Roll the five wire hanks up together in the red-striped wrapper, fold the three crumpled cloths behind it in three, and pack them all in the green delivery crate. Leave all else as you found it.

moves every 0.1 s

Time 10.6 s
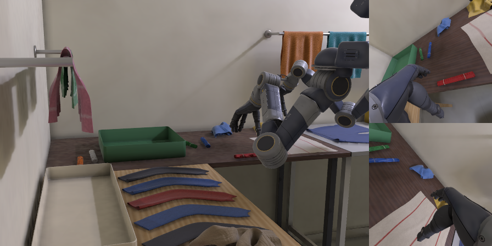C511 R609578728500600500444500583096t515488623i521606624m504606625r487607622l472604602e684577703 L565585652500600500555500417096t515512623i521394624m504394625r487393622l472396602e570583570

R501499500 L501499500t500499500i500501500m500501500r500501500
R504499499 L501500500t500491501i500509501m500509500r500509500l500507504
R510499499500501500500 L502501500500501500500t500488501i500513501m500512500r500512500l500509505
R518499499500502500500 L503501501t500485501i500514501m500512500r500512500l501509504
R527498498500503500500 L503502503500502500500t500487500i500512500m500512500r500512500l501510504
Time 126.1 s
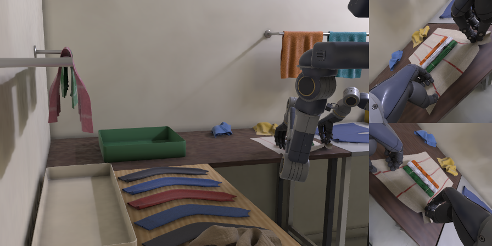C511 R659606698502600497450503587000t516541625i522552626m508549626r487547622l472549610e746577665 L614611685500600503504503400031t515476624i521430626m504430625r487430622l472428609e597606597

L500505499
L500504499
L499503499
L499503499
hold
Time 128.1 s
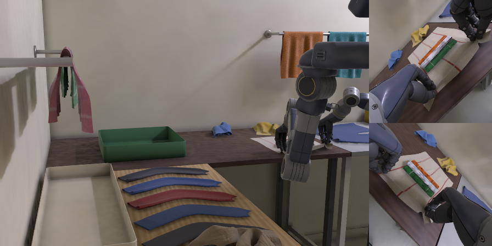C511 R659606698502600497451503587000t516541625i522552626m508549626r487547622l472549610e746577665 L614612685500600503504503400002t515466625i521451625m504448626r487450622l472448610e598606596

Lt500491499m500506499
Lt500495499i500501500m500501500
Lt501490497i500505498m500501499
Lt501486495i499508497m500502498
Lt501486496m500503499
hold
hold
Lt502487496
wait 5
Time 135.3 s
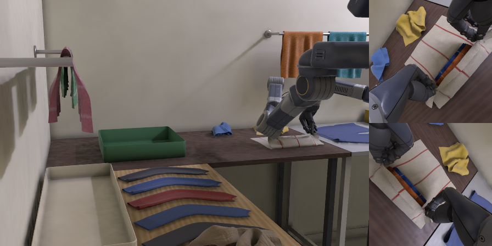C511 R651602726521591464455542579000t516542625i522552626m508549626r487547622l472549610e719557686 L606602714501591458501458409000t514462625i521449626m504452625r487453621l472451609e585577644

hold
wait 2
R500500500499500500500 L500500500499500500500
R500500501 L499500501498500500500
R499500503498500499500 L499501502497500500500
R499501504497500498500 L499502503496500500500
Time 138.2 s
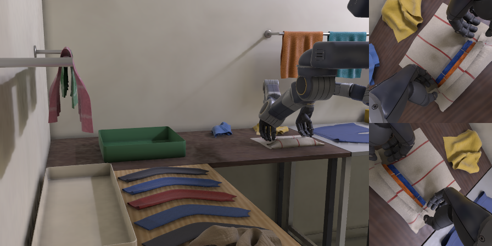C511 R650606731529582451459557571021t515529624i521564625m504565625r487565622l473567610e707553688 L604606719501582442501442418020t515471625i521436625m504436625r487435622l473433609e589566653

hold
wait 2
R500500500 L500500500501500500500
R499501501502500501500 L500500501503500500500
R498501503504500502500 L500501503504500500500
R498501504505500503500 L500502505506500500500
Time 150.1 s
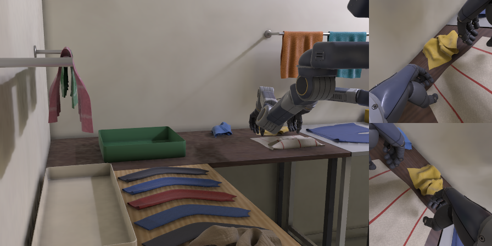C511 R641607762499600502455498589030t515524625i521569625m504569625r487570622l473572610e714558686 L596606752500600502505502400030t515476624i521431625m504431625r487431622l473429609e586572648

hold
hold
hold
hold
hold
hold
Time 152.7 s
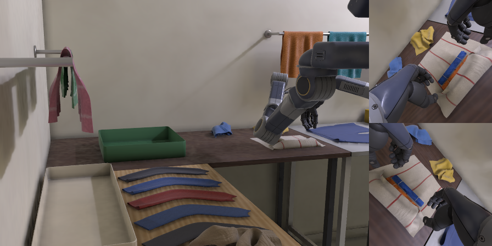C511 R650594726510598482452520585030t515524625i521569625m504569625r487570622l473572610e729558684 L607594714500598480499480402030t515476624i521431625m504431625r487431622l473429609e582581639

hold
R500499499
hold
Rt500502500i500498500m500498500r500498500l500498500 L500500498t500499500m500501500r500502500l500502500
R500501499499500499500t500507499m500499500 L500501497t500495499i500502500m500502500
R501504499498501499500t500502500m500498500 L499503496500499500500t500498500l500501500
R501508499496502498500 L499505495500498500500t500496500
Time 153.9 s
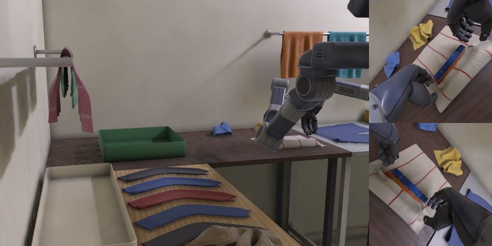C511 R651602725515594470457533584026t515527624i521567625m504567625r487568622l473570610e725558685 L606600710501598479504479402025t515473624i521433625m504433625r487432622l473430609e582586634

R501511498 L500511496500499500500
R501511498 L500510497
R501509498 L500509498
R501507498 L500508498
R500505498 L501506499
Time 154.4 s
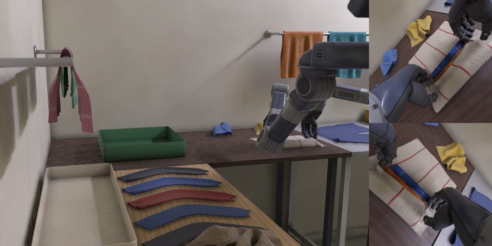C511 R651607724515594470457534584026t515527624i521567625m504567625r487568622l473570610e725561683 L606606709501598479505479402025t515473624i521433625m504433625r487432622l473430609e583589630

R500504499 L501503499
hold
L500500499
hold
hold
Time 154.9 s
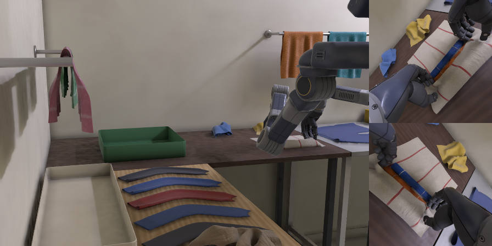C511 R651608724515594470457534584025t515527624i521567625m504567625r487568622l473570610e725562683 L606607709501598479505479402025t515473624i521433625m504433625r487432622l473430609e583590630

Ri501501501
hold
Rt500504500i500496500m500495500r500494500l500495500 Lt500496500i500504500m500505500r500505500l500505500
Ri500494500
Rt500504500i500494500m500495500r500494500l500494500 Lt500496500i500504500m500506500r500505500l500505500
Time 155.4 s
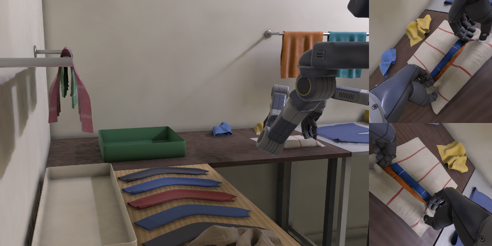C511 R651608724515594470457534584021t515529624i521565626m504564625r487564622l472567610e725562683 L606607709501598479505479402021t515471624i521435625m504436626r487435622l472433609e583590630

Rt500504500i500495500m500495500r500494500l500494500 Lt500496500i500504500m500506500r500505500l500505500
Rt500504500i500494500m500495500r500494500l500494500 Lt500496500i500504500m500506500r500505500l500505500
Rt500504500i500494500m500495500r500494500l500494500 Lt500496500i500505500m500506500r500505500l500505500
Rt500504500i500494500m500495500r500494499l500494500 Lt500496500i500505500m500506500r500506500l500505500
Rt500504500i500494499m500495500r500494499l500494500 Lt500496500i500505500m500506500r500506500l500505500
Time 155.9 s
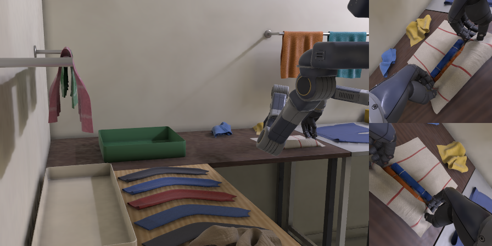C511 R651608724515594470457534584007t515535624i521556626m504557625r487555622l472558610e725562683 L606607709501598479505479402007t515465624i521442625m504445626r487443622l472441609e583590630

Rt500504500i500494499m500495500r500494500l500494499 Lt500496500i500505500m500506499r500506500l500505500
Rt500504500i500495499m500495500r500495500l501494499 Lt500496500i500505500m500506499r500506500l500505500
Rt500505500i500496499m500495500 Lt500495500i500505500r500505500l500505500
Rt500506500m500495500 Lt500495500i500506499l501505500
Rt500507500i499496499 Lt500494500
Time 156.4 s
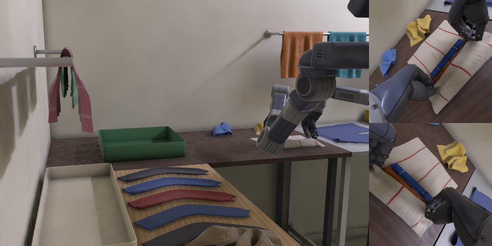C511 R651608724515594470457534584000t515538625i522551626m504549626r487547621l473549609e725562683 L606607709501598479505479402000t515461625i521448626m504453625r487452622l472449609e583590630

Rt500506499i499498500m500499500 Lt500493499
Rt501511496i499494498m500497498 Lt500495498
Rt502516494i499491497m500495497 Lt501490496i499507497m501503499
Rt502519493i499490496m501495497 Lt502485494i499510496m501504498
Rt502518494 Lt502483494
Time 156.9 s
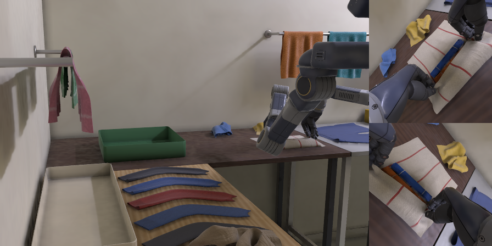C511 R651608724515594470457534584000t514539625i522551626m503547625r487547621l473549609e725562683 L606607709501598479505479402000t515460625i522449626m504453625r487453622l473451609e583590630

Li498510496
hold
hold
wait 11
R500498498501500500500 L500499498
R500497498502500500500 L500497498501500500500
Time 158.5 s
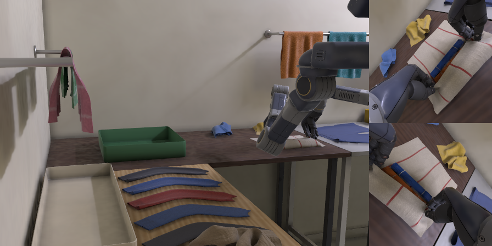C511 R651608724515594470457533584000t515540625i522551626m504548626r487547621l473549609e725562683 L606607709501598479505479402000t514457624i521448626m504453625r487453622l473451609e583590630

R501495497503500501500 L501496498503500500500
R501492496504500503500 L501494497504500501500
R501491495506500503500 L501493496504500501500
R501490495507500503500e511500497 L501492496504500500500
R501490494507500504500e512500496 L501492495505500500500
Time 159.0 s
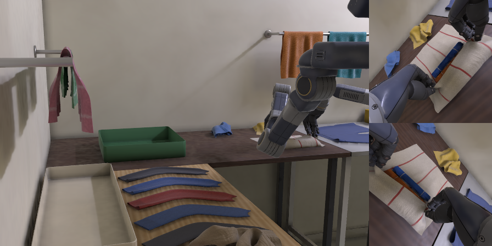C511 R652605723511597479456524587000t515540625i522551626m504548626r487547621l473549609e730563682 L607604708500599486505486401000t514457624i521448626m504453625r487453622l473451609e583591628

R502490493507500504500 L501491494506500500500
R502491492507500503500 L502491494506500500500
R502492491507500503500 L502492493505501500500
R502493491506500503500 L502493493505501500500
R503493490506499504500 L502493492505500500500
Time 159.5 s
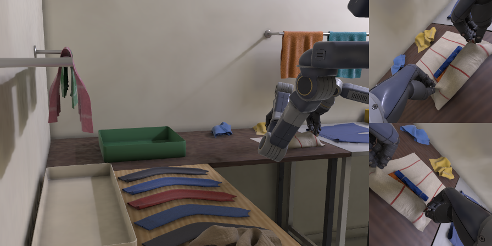C511 R652600719505600492455509589000t514540625i522551626m504547625r487547621l473549609e736565679 L608600705500600496504496400000t514457624i521448626m504453625r487453622l473451609e584594623

R503493490507499504500 L502493492505500500500
R503493490506500503500 L502494493504501500500
R502494491505500502500 L501495494504501500500
R501495492504499502500 L501495495503500500500
R501496494503499502500 L501497496502500501500
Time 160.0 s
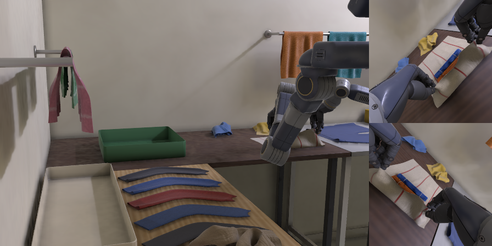C511 R653597716499600502454498589000t514540625i522551626m504547625r487547621l473549609e741568674 L608597702500600504503504400000t514457624i521448626m504453625r487453622l473451609e585597619

R501498497503500501500 L501498497
R500499498 L500499498501500500500
hold
Lt503487495
hold
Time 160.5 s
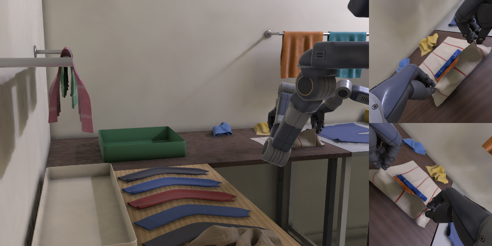C511 R653596715498600505454495588000t514540625i522551626m504547625r487547621l473549609e741569674 L609596702500600505503505400000t514457624i521448626m504453625r487453622l473451609e585597618

hold
hold
hold
hold
hold
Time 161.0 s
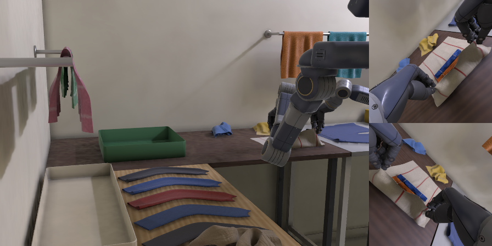C511 R653596715498600505454495588000t514540625i522551626m504547625r487547621l473549609e741569674 L609596702500600505503505400000t514457624i521448626m504453625r487453622l473451609e585597618

hold
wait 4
R501499498 L500499498499500500500
R501499496499500500500 L500498497
R502499494497500499500 L501498495498500500500
R503498493497500498500e500494504 L501498492496500500500
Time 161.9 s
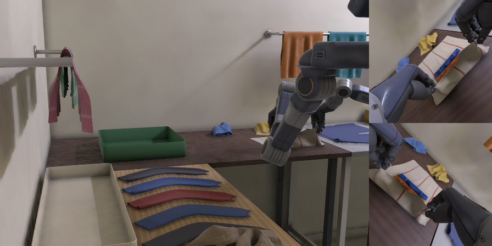C511 R654596713498600503454497589000t514540625i522551626m504547625r487547621l473549609e741569674 L609596700500600503503503400000t514457624i521448626m504453625r487453622l473451609e585597619

R504497491496500498500 L501497490495500500500
R504497489495500497500 L501496489495500500500
R504497489495500497500 L501496490494500500500
R503496490496500498500 L501497491494500500500e494494507
R503496492496500498500 L500497493495500499500
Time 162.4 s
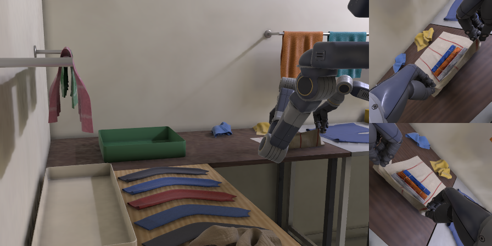C511 R656595708503600494454507588000t514540625i522551626m504547625r487547621l473549609e741566675 L610595695500600492503492400000t514456624i521447626m504453625r487453622l473451609e584595622

R502496493497500498500 L500496495497500499500
R501496495497500498500 L500495497498500500500
R501495497 L500495497498500500500
R501495499498500499500 L500496498497500500500
R500495499498500499500 L500495499
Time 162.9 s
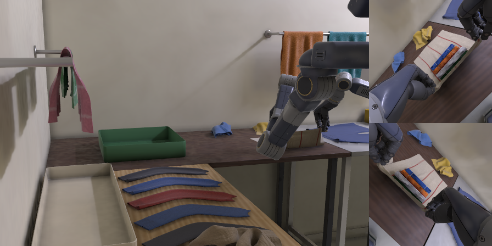C511 R657593706506599489454512588000t514540625i522551626m504547625r487547621l473549609e740564677 L609593694500599487503487401000t514456624i521447626m504453625r487453622l473451609e582592625

R500496499498500499500 L500495499498500500500
R501496498498500499500 L500496498498500500500
R501495498 L500496498498500500500
R500495498499500499500 L501495498
R500496498498499499500 L501496498499500500500
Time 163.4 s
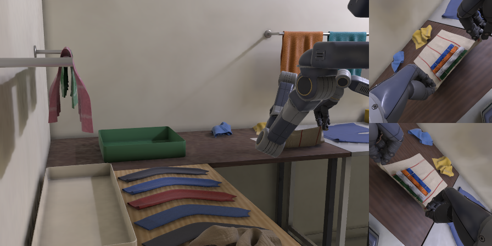C511 R657591706508599486454516587000t514541625i522551626m504548625r487547621l473549609e739562678 L610590693500599484503484401000t514456624i522447626m504453625r487453622l473451609e582590628

R500496499 L500497498498500500500
R500497499499500500500
R500498499 L500498499
hold
hold
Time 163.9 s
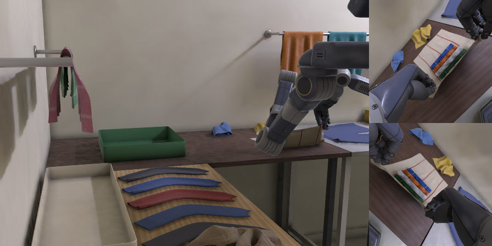C511 R657590706508599485454517587000t514541625i522551626m504548625r487547621l473549609e739562679 L610590693500598483503483402000t514456624i522446627m504453625r487453622l473451609e582590629

L500499499
hold
hold
hold
hold
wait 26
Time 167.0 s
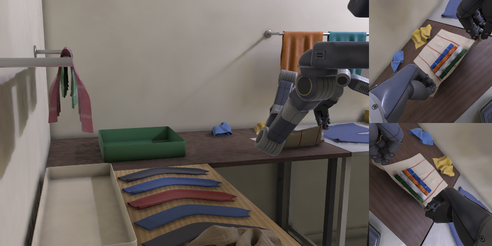C511 R657590706508599485454517587000t514541625i522551626m504548625r487547621l473549609e739562679 L610590693500598483503483402000t515456624i522446627m504454625r487453622l473451609e582590629

hold
hold
hold
hold
hold
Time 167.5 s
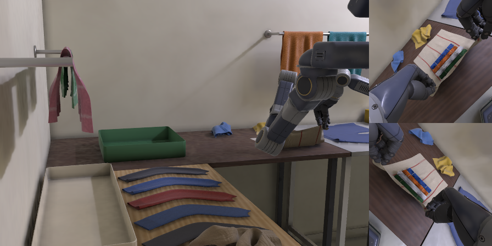C511 R657590706508599485454517587000t514541625i522551626m504548625r487547621l473549609e739562679 L610590693500598483503483402000t515456624i522446627m504454625r487453622l473451609e582590629

hold
hold
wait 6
L500499499
R500498499 L500498499
R500497500 L500497500
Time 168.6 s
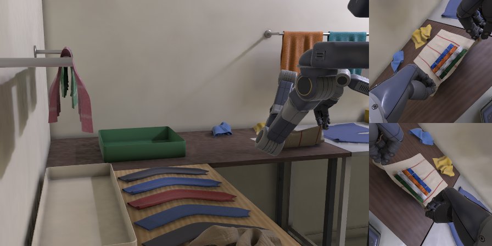C511 R657590706508599485454517587000t514541625i522551626m504548625r487547621l473549609e739562679 L610590693500598483503483402000t515455624i521446627m504454625r487453622l473451609e582589629

R500496500 L499497500
R500496500 L499497501
R500496501 L499496501
R499496501 L500495501
R499495501 L500495501
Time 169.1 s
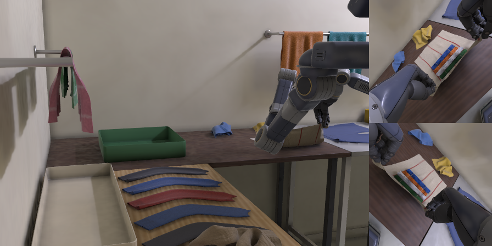C511 R657588706508599485454517587000t514541625i522551626m504548625r487547621l473549609e738561680 L609588694500598483503483402000t515455624i521446627m504454625r487453622l473451609e581588631

R500495500 L500495500
R500496500 L500496500
R500496500 L500496501
R500496500
R500497500 L500497500
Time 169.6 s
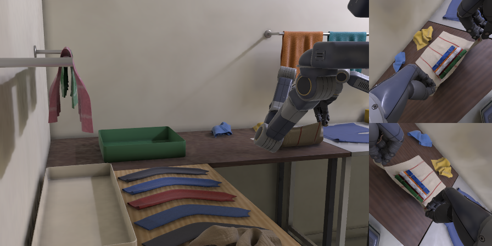C511 R657586707508599485454517587000t514541625i522551626m504548625r487547621l473549609e738560680 L609586695500598483503483402000t515455624i521446627m504454625r487453622l473451609e581587632

R500498500
hold
hold
L499499499
R500499500 L499498500
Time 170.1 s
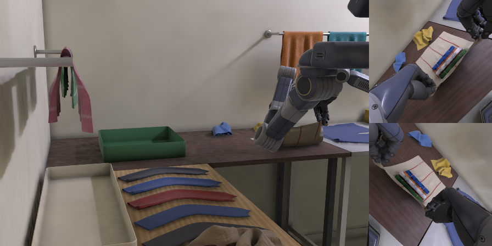C511 R657586707508599485454517587000t514541625i522551626m504548625r487547621l473549609e737559680 L609586695500598483503483402000t515455624i521446627m504454625r487453622l473451609e581587633

R499498502501500500500 L499498502501500500500
R499497503e500495502 L499498502
R499497503501500500500 L499497503501500500500
R499497504501500501500 L499497504
R499496504501500501500 L499497504502500500500
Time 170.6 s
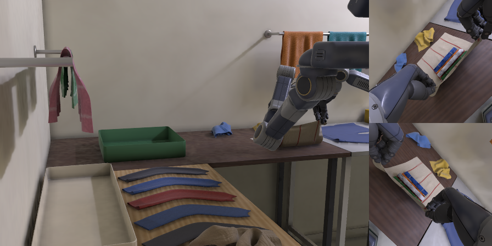C511 R656585710507599486454516587000t514541625i522551626m504548625r487547621l473549609e737558681 L608585697500599484503484401000t515455624i521446627m504454625r487453622l473451609e581586633

R499497504501500501500 L499496504
R498497504 L498497504
R498497505501500500500 L498498505
R499498505 L498498505
R499499505500500500500 L499498505
